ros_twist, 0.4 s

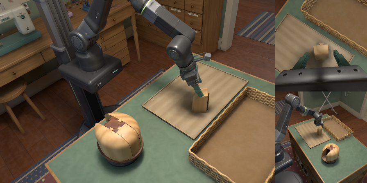R 687 87 149, 34 21 -91, 52 -85 0, 78. Base. Camera 1012 -601 840, -53 51 -67, 77 62 -14

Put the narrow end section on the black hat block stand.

twist: {linear: {x: 0.022, y: 0.015, z: -0.059}, angular: {x: 0.01, y: -0.01, z: 0.00}}
gripper: {position: 0.078}
cmd_vel: {linear: {x: 0.000, y: 0.000}, angular: {z: 0.000}}
